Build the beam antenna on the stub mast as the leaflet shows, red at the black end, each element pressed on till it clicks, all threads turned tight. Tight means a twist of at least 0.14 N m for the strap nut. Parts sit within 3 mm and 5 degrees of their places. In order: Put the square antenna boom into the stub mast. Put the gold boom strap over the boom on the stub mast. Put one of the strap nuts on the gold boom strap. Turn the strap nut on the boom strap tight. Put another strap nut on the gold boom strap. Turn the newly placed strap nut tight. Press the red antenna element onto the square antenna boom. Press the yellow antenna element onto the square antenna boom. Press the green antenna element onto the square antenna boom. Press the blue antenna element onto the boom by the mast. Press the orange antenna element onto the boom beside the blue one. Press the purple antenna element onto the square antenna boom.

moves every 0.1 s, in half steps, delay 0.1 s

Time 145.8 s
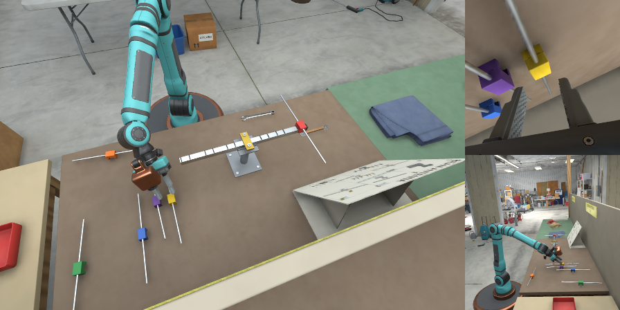C558 R446682319540567438591476532040

R506508500
R510518497
R513528494500502500500
R513530494
R512528496
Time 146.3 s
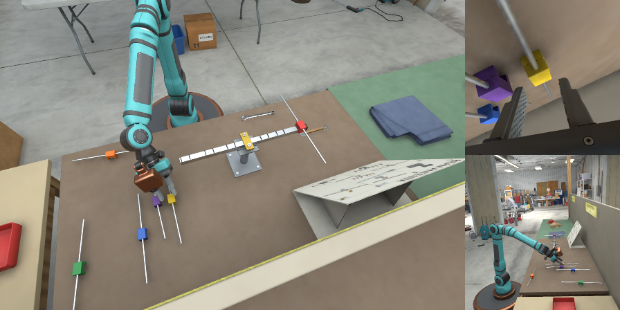C558 R447685318540567438591476532040

R510522497
hold
R503504499
hold
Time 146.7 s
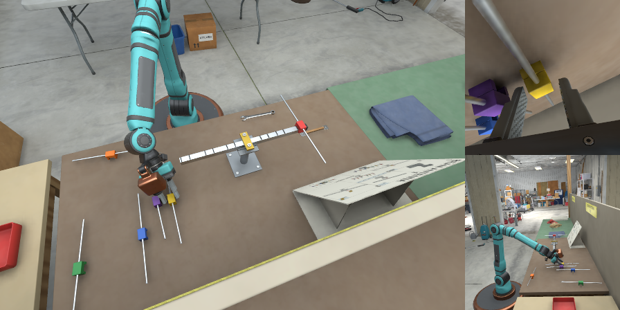C558 R449689318540567438592475532040

R499498502500500500460
hold
hold
hold
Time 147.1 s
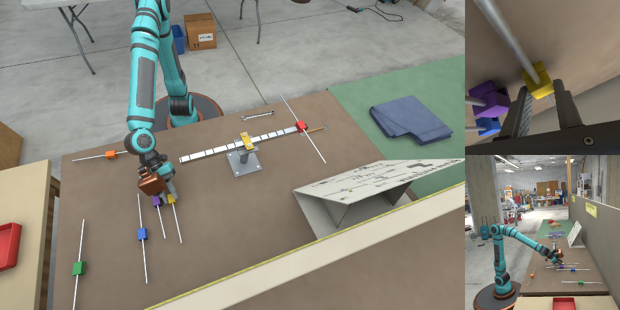C558 R449689318540568438592475532026

R499494502
R496476501
R492456499
R488438498
R486434497
